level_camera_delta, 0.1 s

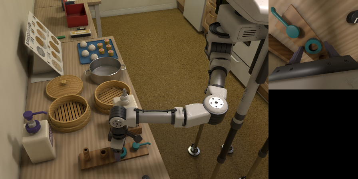R -64 911 611, 0 100 0, -20 0 -98, 72. Base. Camera 1745, 0 67 74, 100 0 0

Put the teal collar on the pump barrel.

R499507501500500500500
